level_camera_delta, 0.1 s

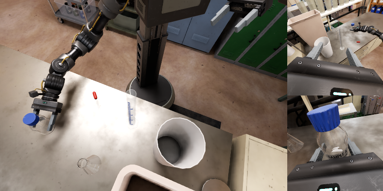R -418 679 176, -16 28 -95, -99 0 16, 68. L 275 292 409, -70 38 -61, -48 38 79, 76. Camera 753, 5 89 45, 100 -6 0

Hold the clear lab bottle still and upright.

R541464516500488499490 L501499501500500500500
